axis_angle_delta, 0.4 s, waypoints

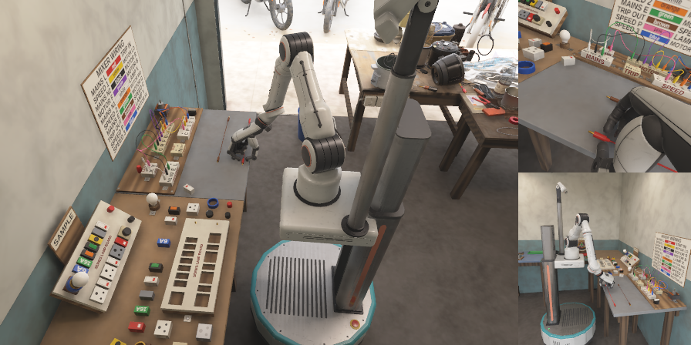R 378 -329 -3, 0 31 -95, 100 1 0, 8, tips 24 46 154, 25 88 156, 9 62 105, -14 57 93, -30 56 84. Base. Camera 186 869 1132, 7 -70 -71, -100 -9 0

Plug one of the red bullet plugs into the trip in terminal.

position: -0.1 0.0 -0.3; rotation: -0.43 0.12 -0.89 0.1; gripper: 0.2; thumb: 0.0 0.4 0.1; index: 0.1 -0.5 0.1; middle: 0.0 0.0 0.1; ring: 0.0 0.0 0.0; little: 0.0 0.0 -0.1
base: 0.0 0.0 0.0
